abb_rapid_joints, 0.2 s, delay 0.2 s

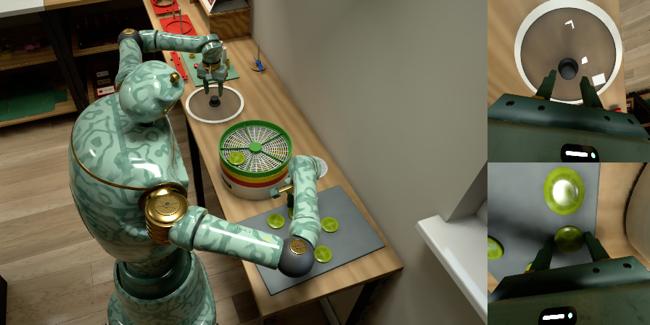R joints 95 41 -91 107 117 -104 87, 483 -172 27, 0 1 -100, -21 98 1, 61. L joints 128 89 -119 116 -124 106 -133, 392 448 65, 0 0 -100, -81 59 0, 46. Torso joints 265. Base. Camera 78 -827 1107, 22 63 -75, 94 -33 0
T_ROB_R: MoveAbsJ [94.5,41.0,-90.8,106.8,117.2,-104.4,86.7], vmax, fine, tool0;
T_ROB_R: g_MoveTo 60.5;
T_ROB_L: MoveAbsJ [128.1,88.9,-119.4,116.2,-124.2,106.3,-132.6], vmax, fine, tool0;
T_ROB_L: g_MoveTo 46.4;
Set_torso [264.6];
Set_base [0.0,0.0,0.0];

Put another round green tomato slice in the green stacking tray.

T_ROB_R: MoveAbsJ [94.3,40.9,-90.8,106.6,116.9,-104.2,86.5], vmax, fine, tool0;
T_ROB_R: g_MoveTo 53.5;
Set_base [0.2,0.0,0.0];
